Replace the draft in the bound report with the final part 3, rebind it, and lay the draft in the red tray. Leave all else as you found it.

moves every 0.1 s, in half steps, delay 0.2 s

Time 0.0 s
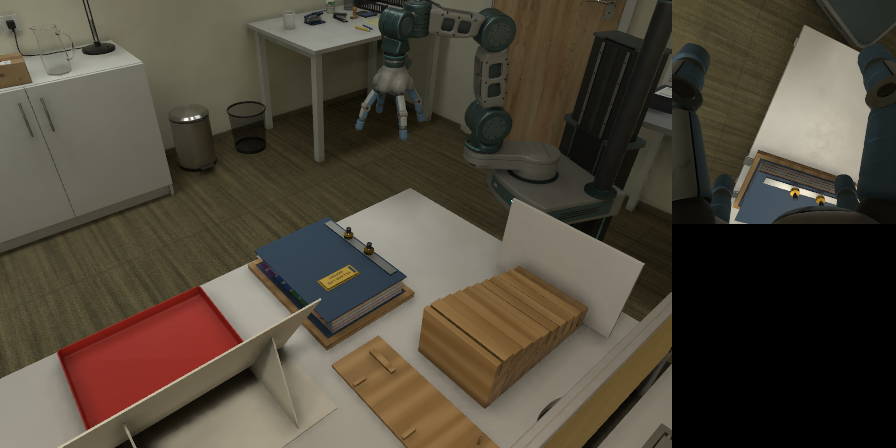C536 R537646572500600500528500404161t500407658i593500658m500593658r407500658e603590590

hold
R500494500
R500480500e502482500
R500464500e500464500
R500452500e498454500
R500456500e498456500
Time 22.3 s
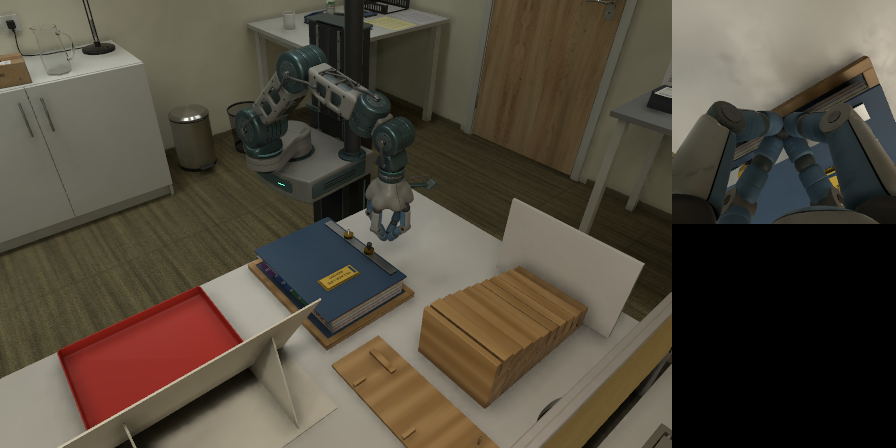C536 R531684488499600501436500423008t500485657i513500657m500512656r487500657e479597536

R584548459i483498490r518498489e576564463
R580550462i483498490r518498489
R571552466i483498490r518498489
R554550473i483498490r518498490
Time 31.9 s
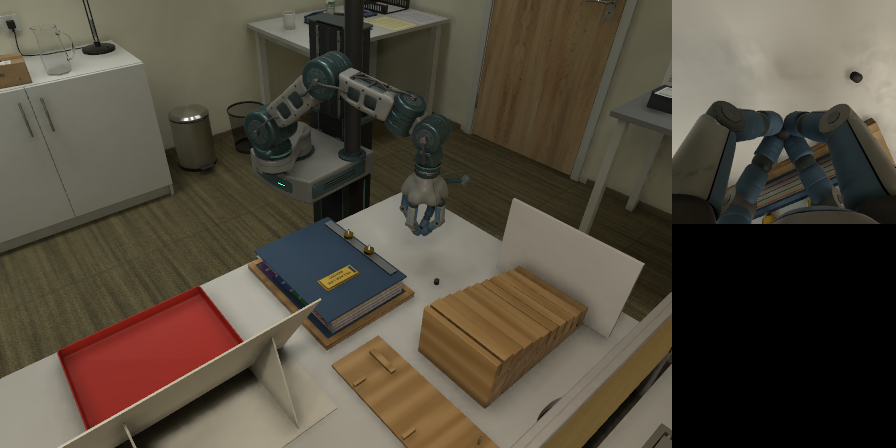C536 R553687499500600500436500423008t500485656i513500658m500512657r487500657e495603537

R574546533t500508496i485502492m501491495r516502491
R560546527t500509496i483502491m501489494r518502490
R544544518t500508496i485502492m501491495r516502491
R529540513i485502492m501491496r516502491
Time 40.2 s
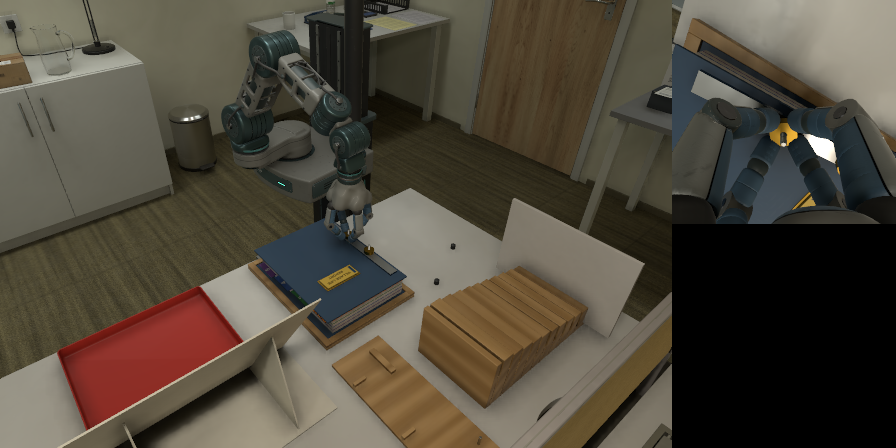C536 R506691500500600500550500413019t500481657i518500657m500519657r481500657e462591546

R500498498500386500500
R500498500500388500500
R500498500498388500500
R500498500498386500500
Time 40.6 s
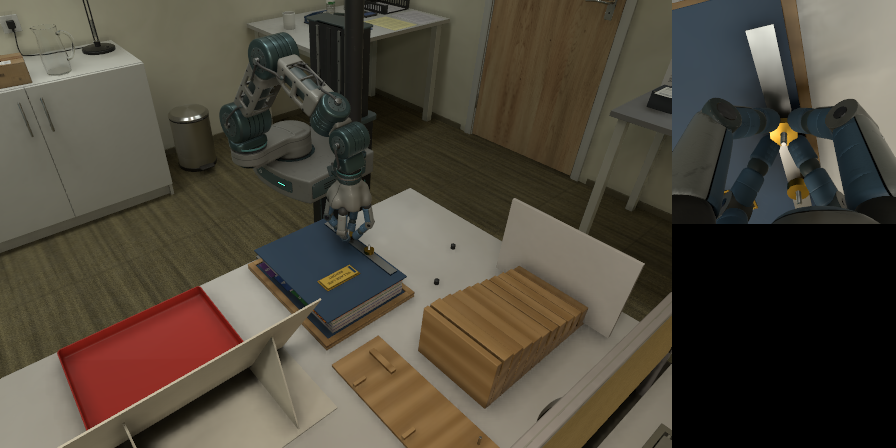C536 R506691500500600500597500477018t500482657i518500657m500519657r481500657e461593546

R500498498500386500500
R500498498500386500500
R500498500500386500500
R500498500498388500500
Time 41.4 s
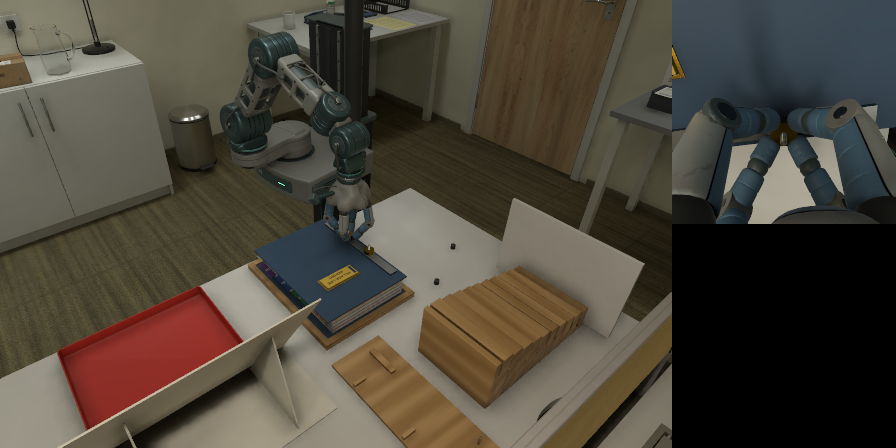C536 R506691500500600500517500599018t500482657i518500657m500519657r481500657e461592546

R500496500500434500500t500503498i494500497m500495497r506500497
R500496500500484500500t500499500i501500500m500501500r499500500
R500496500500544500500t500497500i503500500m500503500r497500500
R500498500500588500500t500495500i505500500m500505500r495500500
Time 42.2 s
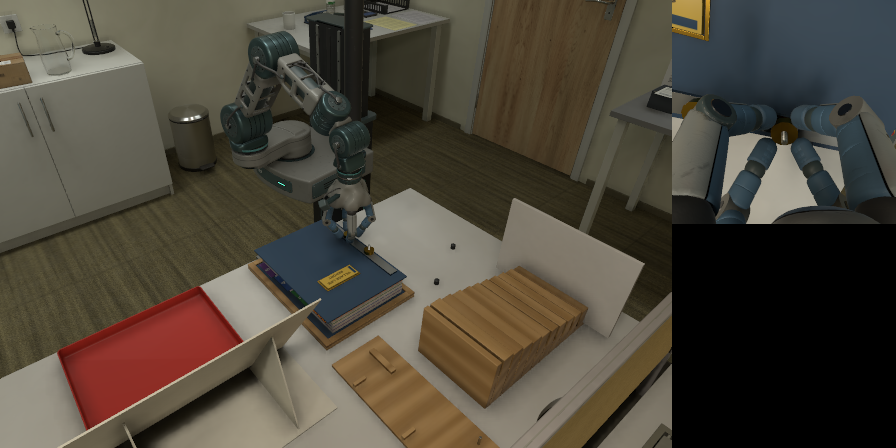C536 R506690500500600500498500600029t500476657i523500658m500524657r476500657e461592546

R500500500500616500500
R498500500500616500500m500499500
R500500500500614500500
R500500500500614500500e498508500
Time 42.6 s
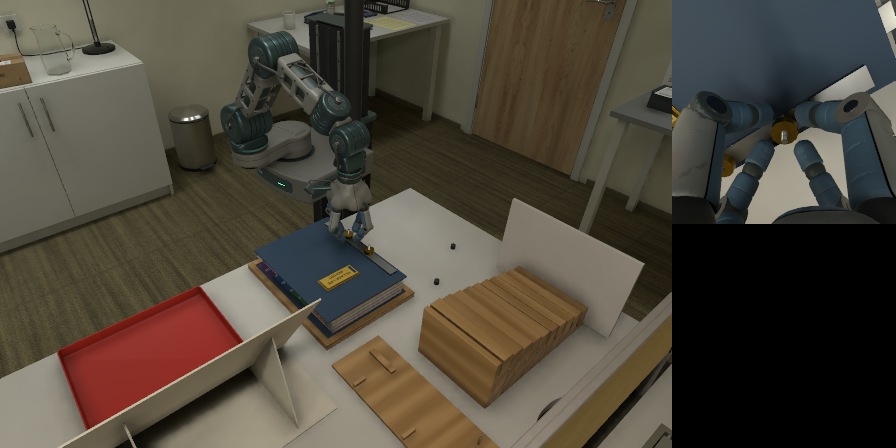C536 R506690500500600500573500568035t500473657i527500658m500527658r473500658e461592546

R500500500500614500500
R498500500500616500500
R502500500500616498500
R500500500500614498500
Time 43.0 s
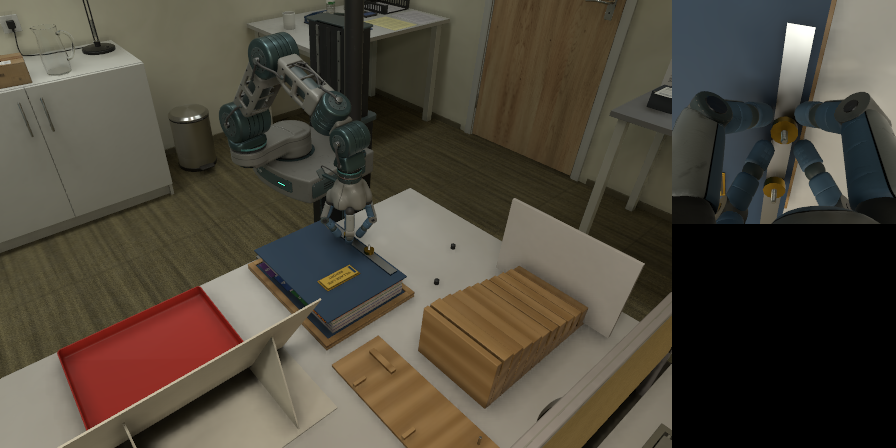C536 R505690500500600499598500481035t500473657i527500658m500527658r473500658e461592546

R498498500502614500500
R500500500502614500500
R500500500500616500500
R498500500500616500500
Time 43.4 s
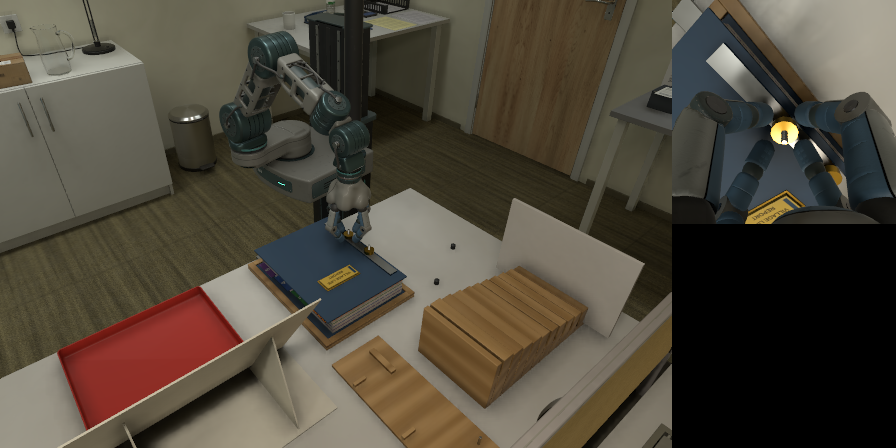C536 R506690500500600500552500415035t500473657i527500658m500527658r473500658e461592546

R500498500500614500500
R500500500500614500500
R500500500500616500500
R498502500500616500500
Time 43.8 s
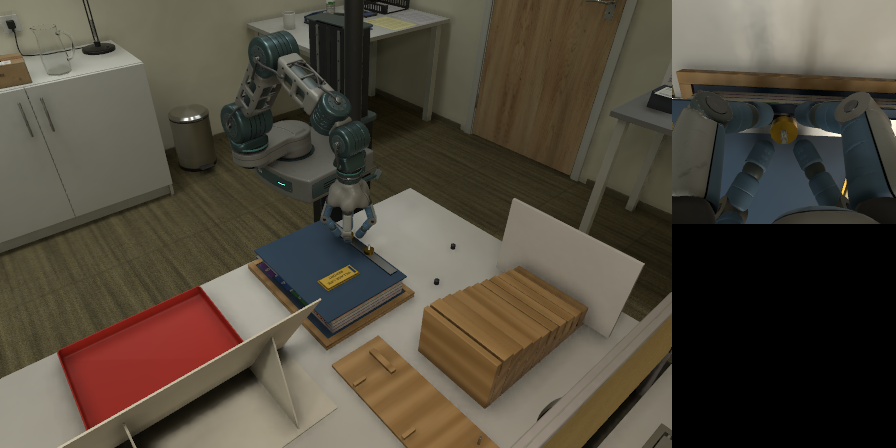C536 R506690500500600500482500402035t500473657i527500658m500527658r473500658e461591546

R500500500500614500500
R500500502498614500500e497506505
R500498500498616500500
R500500500500616500500
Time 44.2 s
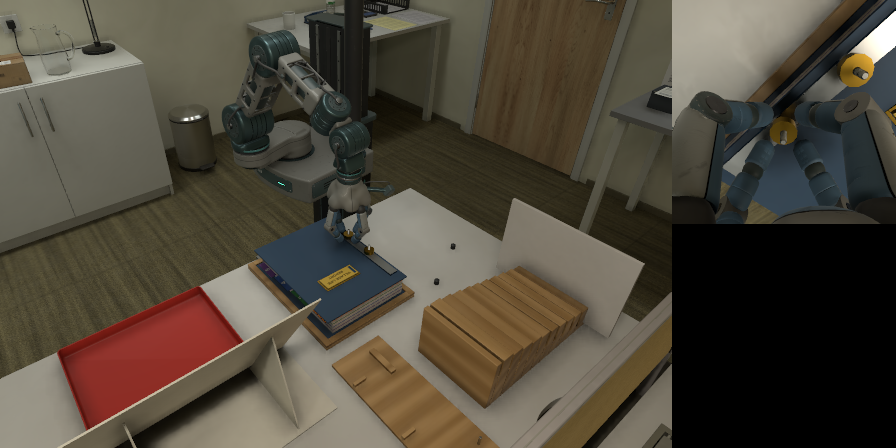C536 R506690500500600500415500447035t500473657i527500658m500527658r473500658e462591545

R502500500500614498500
R500500500500606500500
R498498500500570500500
R500500500
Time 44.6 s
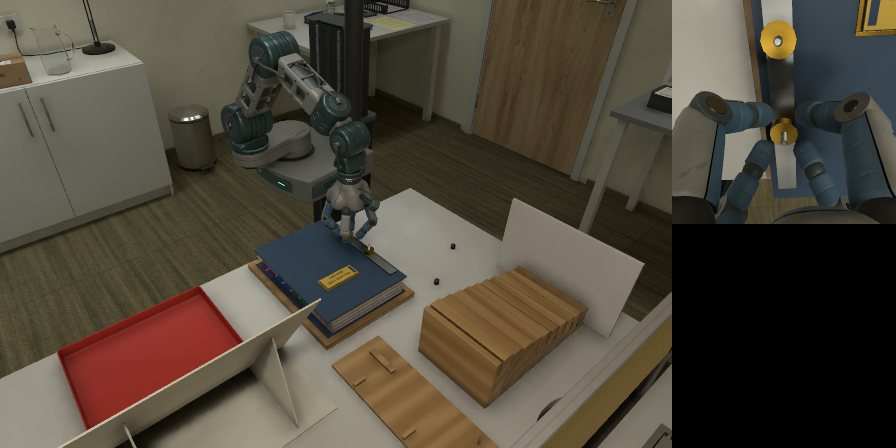C536 R506690500500600500404500527035t500473657i527500658m500527658r473500658e461592546

hold
hold
Rt500510501i494500500m500494500r505500500
R500500500500498500500
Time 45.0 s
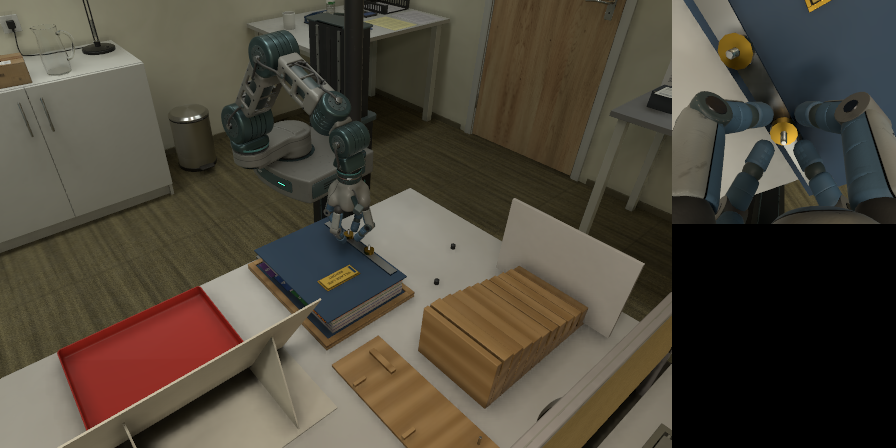C536 R506690500500600500417500555035t500473657i527500658m500527658r473500658e461591546

R500500500500496500500t500505500m500494500r505500500
R500500500500488500500i494500500m500494500r505500500
R498500502500454500500i495500500m500499500r505500500
R498500502500416500500t500503499i498500499m500497499r502500499
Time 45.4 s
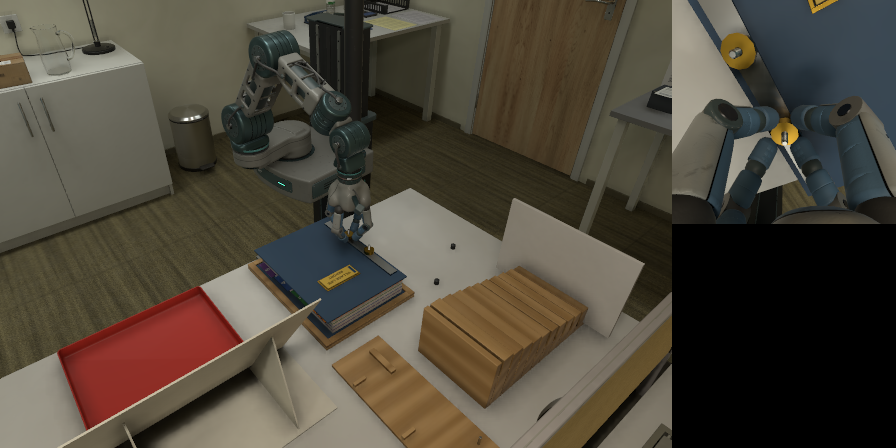C536 R506690500500600500415500553023t500480658i522500658m500522658r478500658e461591546

R500500500500394500500t500508497i491500495m500490495r509500495
R500500500500386500500t500514494i483500490m500482490r516500491
R500500500500384500500t500516492i477500487m500477487r521500488
R500498500500384500500i479500488
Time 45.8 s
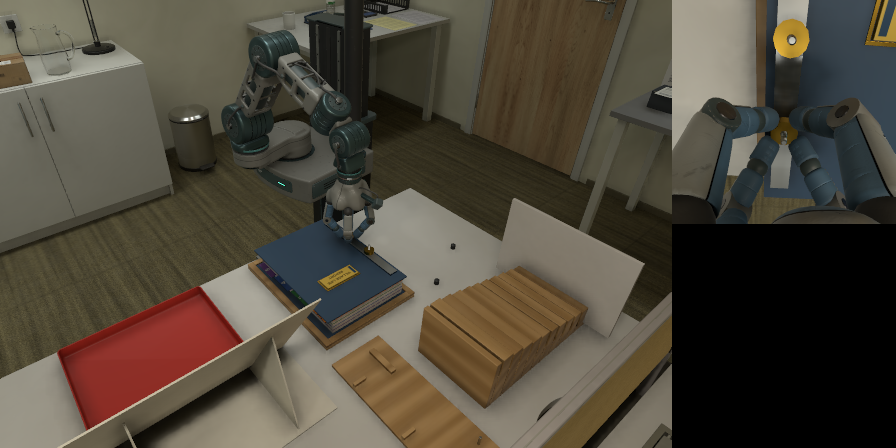C536 R506690500500600500400500496020t500481657i519500657m500520658r480500657e461591546

R500498500500384500500m500479488
R500498500500384500500
R500498500500384500500
R500498500500386500500
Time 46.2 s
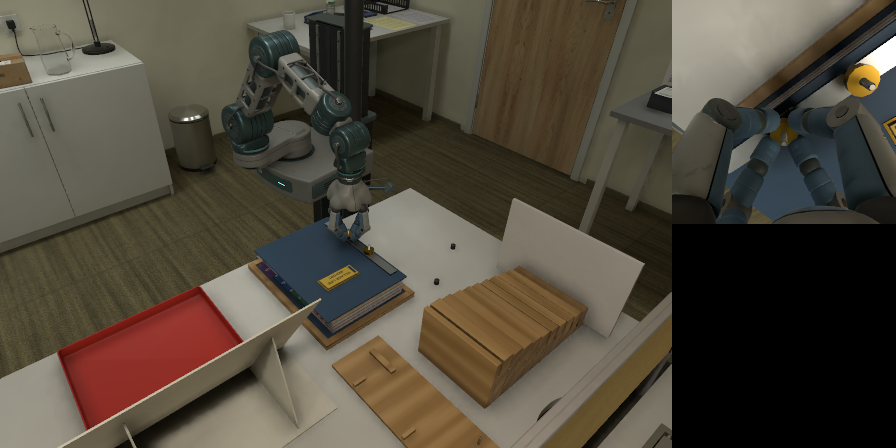C536 R506690500500600500437500423018t500482657i519500657m500519657r481500656e462591546

R500498500500386500500
R500498500500384500500
R500498500500384500500
R500498500500384500500e498506500
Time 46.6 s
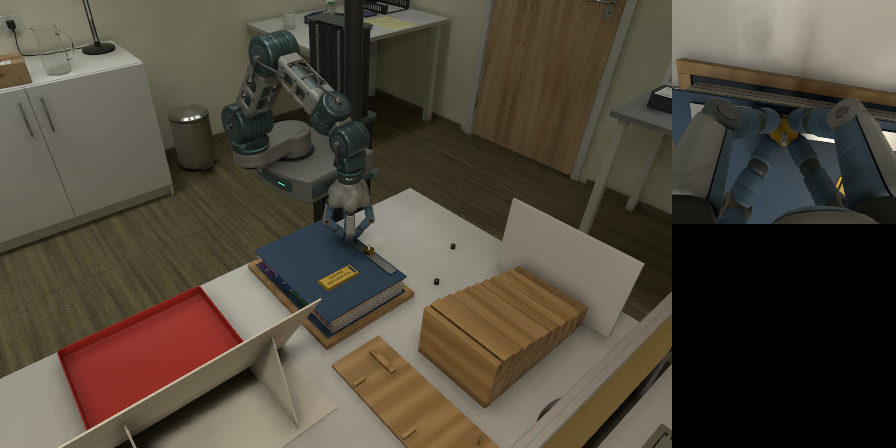C536 R506690500500600500514500401018t500482657i519500657m500519657r481500656e461591546

R500498500500384500500
R500498500500384500500
R500498500500386502500
R500498500500386500500
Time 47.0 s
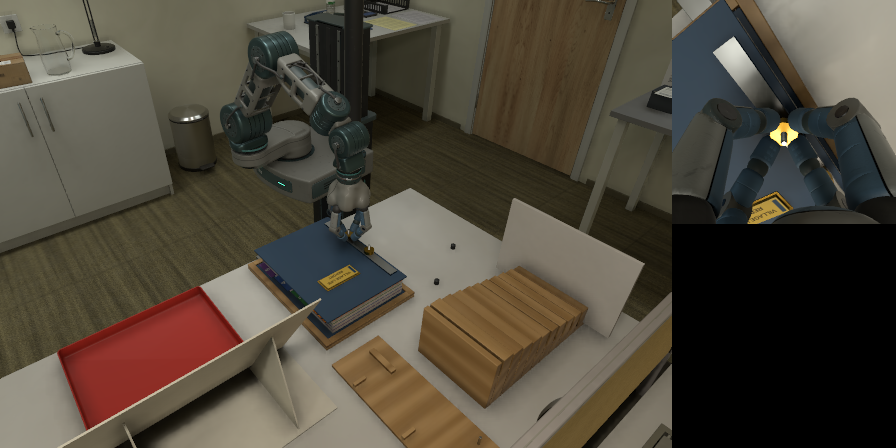C536 R506690500500600500583500445018t500482657i519500657m500519657r481500656e461592546

R500498500500384500500
R500498500498384500500
R500498500498384500500
R500498500500384500500
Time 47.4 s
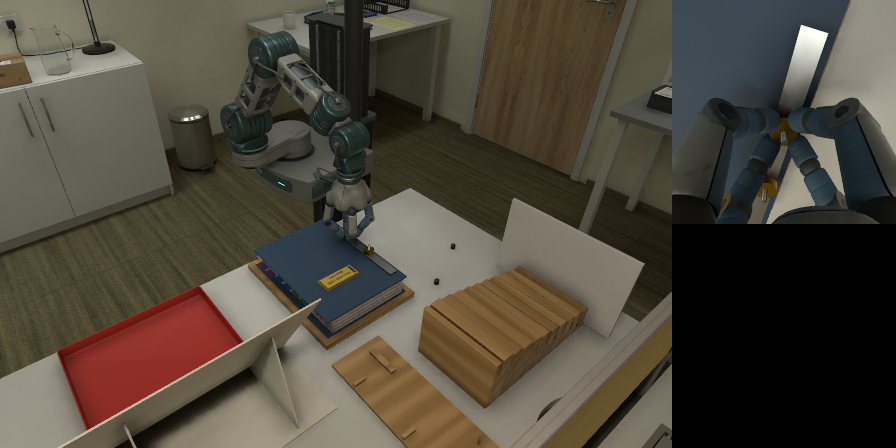C536 R506690500500600500597500524018t500482657i519500657m500519657r481500656e461592546

R500498500500384500500
R500498500500384500500
R500498500500386500500e496506503
R500498500500386500500
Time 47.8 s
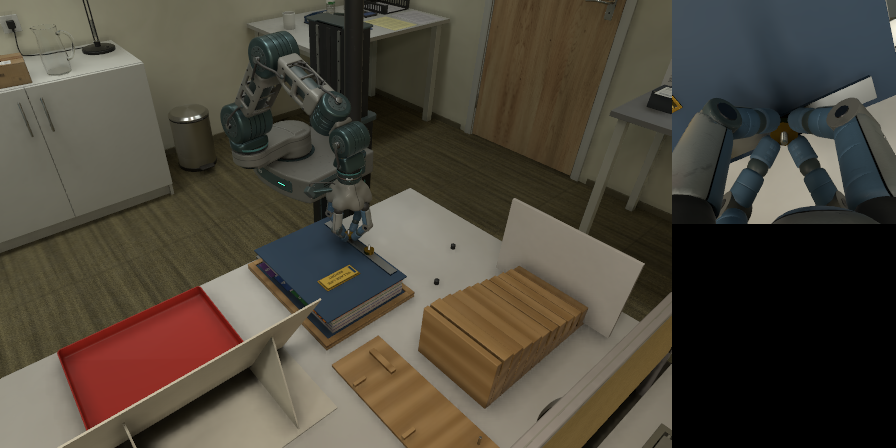C536 R506690500500600500547500588018t500482657i519500657m500519657r481500656e461592546

R500496500500384500500
R500498500500392500500t500511495i484499492m501484492r515499493
R500496500500432500500t500504499i494500498m500494498r505500498
R500496500500482500500t500499500i501500500m500501500r499500500
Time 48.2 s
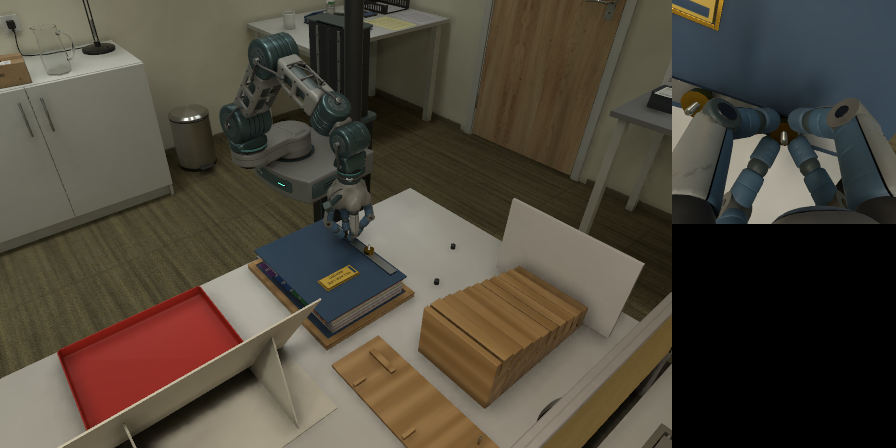C536 R506690500500600500467500594018t500482657i519500657m500519657r481500656e461593546

R500498500500544500500t500497500i503500500m500503500r497500500
R500498500498590500500t500495499i505500499m500505499r495500499
R498500500498612500500t500493500i506500500m500506500r493500500
R500500502500616500500m500506499r494500500
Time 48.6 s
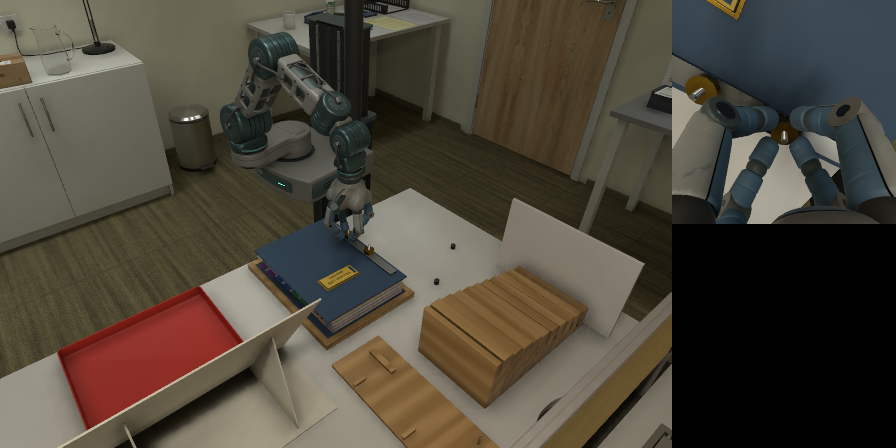C536 R506690500500600500468500595024t500479657i521500657m500522658r479500657e461592546

R500500502500616498500m500503500r497500501
R500500500500614500500t500499500
R498500500500614500500e498506500
R500500500500616500500
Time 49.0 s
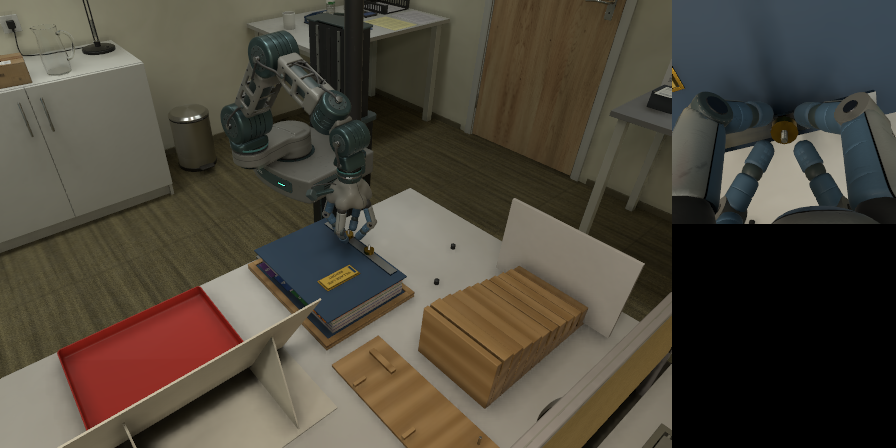C536 R506690500500600499558501582035t500473657i526500657m500527657r473500657e461592546

R498500500500616500500
R500500500500614498500
R500500500500614498500
R500498502500616500500
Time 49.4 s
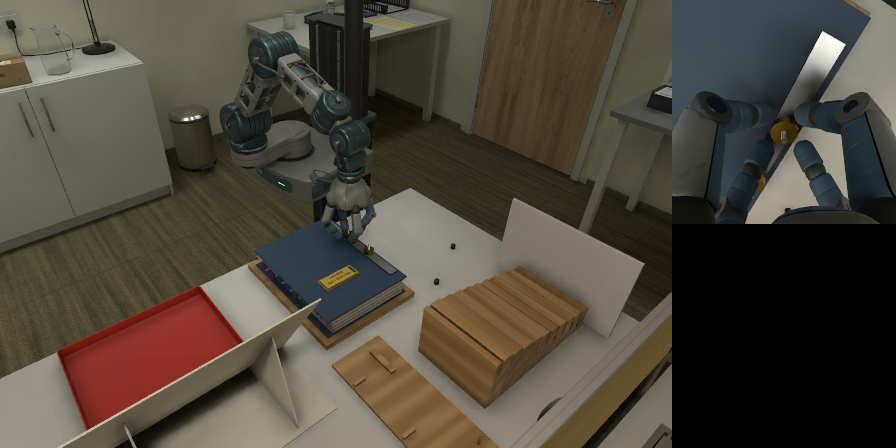C536 R506690500499600499597501522035t500473657i526500657m500527657r473500657e461592546

R500500500502616500500
R500500500502614500500
R498500500500614500500
R500500500500614500500
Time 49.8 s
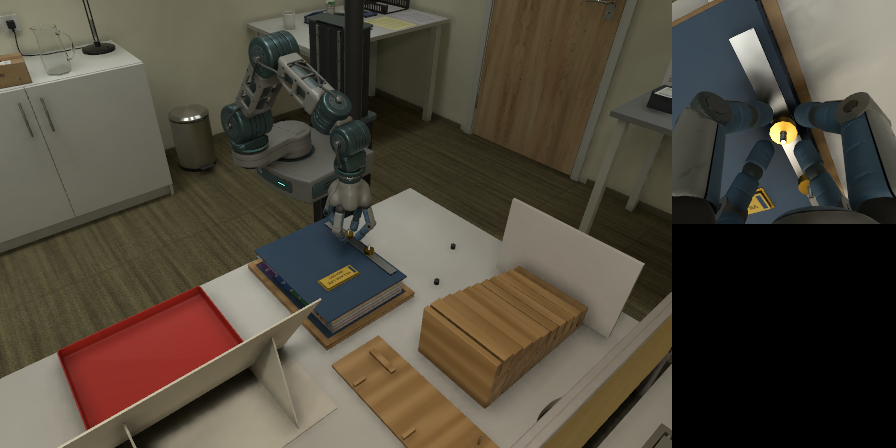C536 R506690500500600500582500443035t500473657i526500657m500527657r473500657e461592546

R500500500500616498500
R500500500500616498500e496504501
R500500500500614500500
R500500500500614500500
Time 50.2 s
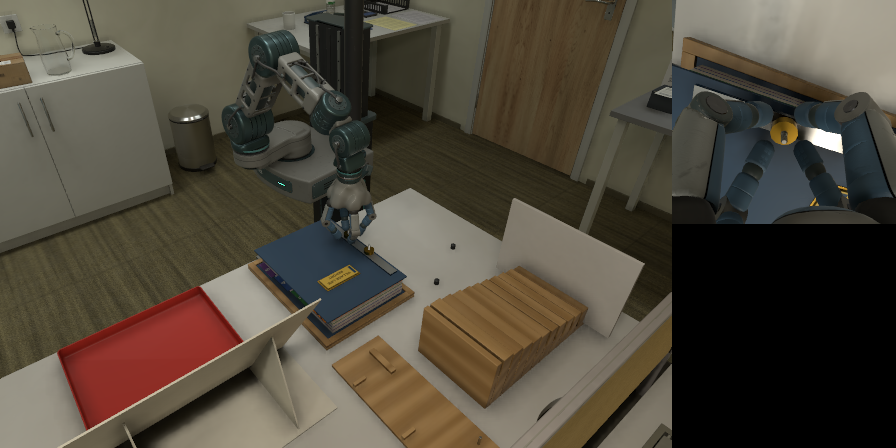C536 R506690500500600500513500401035t500473657i526500657m500527657r473500657e461591546

R500500500500616500500
R500498500500616500500
R498498500500614500500
R500500500500614500500
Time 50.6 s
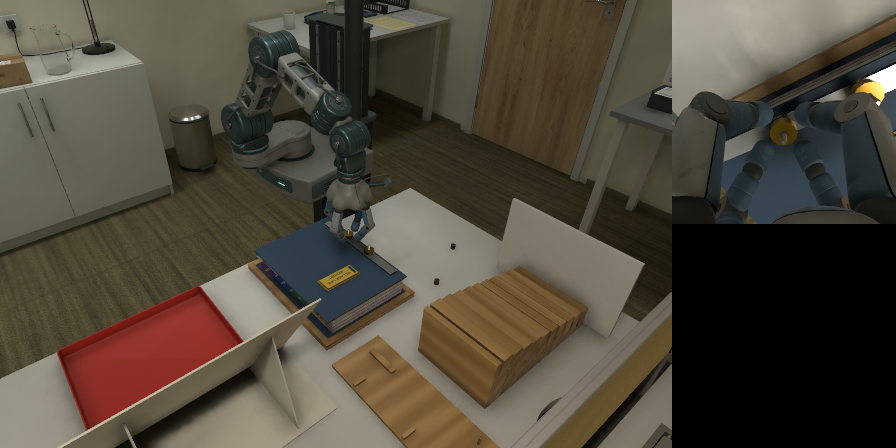C536 R506690500500600500435500424035t500473657i526500657m500527657r473500657e461591546

R500500500500616500500
R500500500498616500500
R500500500498614500500
R500500500500606500500e498504500
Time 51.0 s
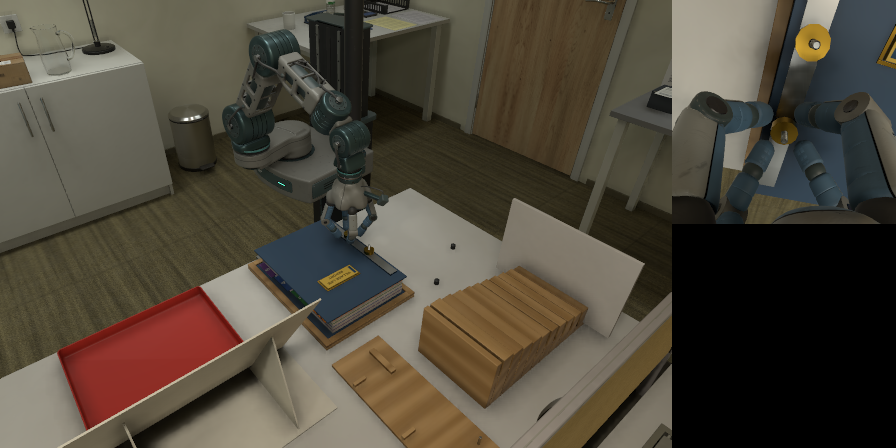C536 R506690500500600500400500497035t500473657i526500657m500527657r473500657e462591545

R500500500500568500500
R498500500500528500500
hold
hold
